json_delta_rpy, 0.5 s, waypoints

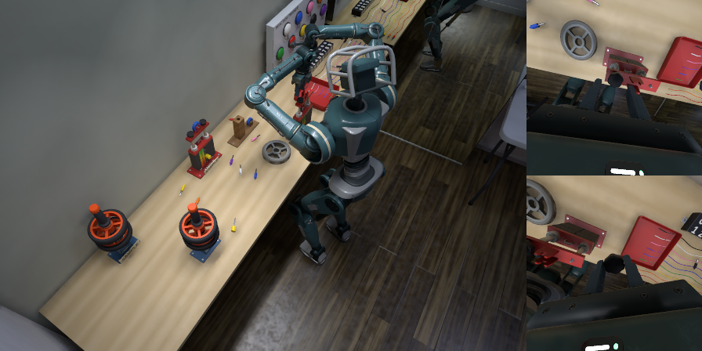R 446 -164 321, 0 1 -100, 78 -62 -1, 33. L 346 -4 333, 3 0 -100, 29 -96 1, 44. Base. Camera -563 1029 1521, 44 -38 -81, -67 -74 -1

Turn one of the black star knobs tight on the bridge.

{"right": {"position": {"x": -72.6, "y": 37.4, "z": -16.8}, "rotation": {"roll": 0.0, "pitch": 0.2, "yaw": 21.5}, "grip": 0.01}, "left": {"position": {"x": 59.4, "y": 88.7, "z": 21.0}, "rotation": {"roll": 4.8, "pitch": -14.3, "yaw": -23.8}, "grip": 0.35}, "base": {"forward": -0.1, "left": 0.2, "turn_left": 0.0}}
